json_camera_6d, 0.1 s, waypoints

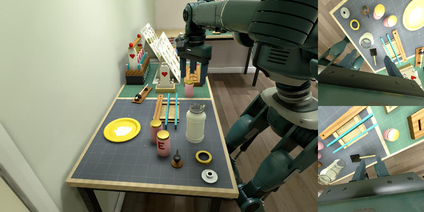R 169 -181 903, 5 83 55, 37 -53 76, 34. L 122 -103 665, 5 84 54, -65 -39 66, 80. Base. Camera 1316, -5 -84 -54
{"right": {"position": [0.169, -0.181, 0.903], "rotation": [-0.926, -0.166, 0.339, 0.373, -0.527, 0.763], "gripper": 0.034}, "left": {"position": [0.122, -0.103, 0.665], "rotation": [-0.758, 0.387, -0.524, -0.650, -0.386, 0.655], "gripper": 0.080}, "base": [0.000, 0.000, 0.000]}

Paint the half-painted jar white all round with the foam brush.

{"right": {"position": [0.188, -0.087, 0.904], "rotation": [-0.785, -0.305, 0.539, 0.617, -0.459, 0.639], "gripper": 0.034}, "left": {"position": [0.145, -0.044, 0.691], "rotation": [-0.556, 0.479, -0.680, -0.830, -0.266, 0.491], "gripper": 0.080}, "base": [0.000, 0.000, 0.000]}
